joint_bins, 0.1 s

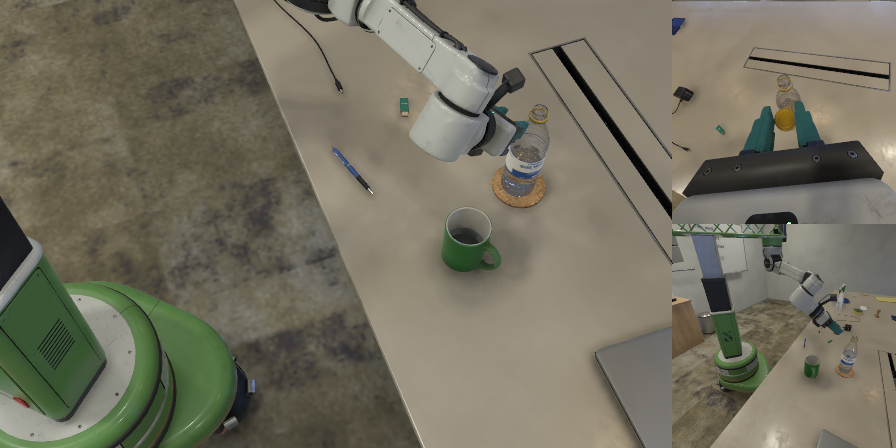R joints 60 76 74 67 -17 -105 89, 458 -671 258, 74 -27 -62, -35 -94 0, 31. Torso joints 441. Camera -385 -777 1233, 48 24 -84, 43 -90 -1

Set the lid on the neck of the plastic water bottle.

132 129 125 116 130 132 128 0 128
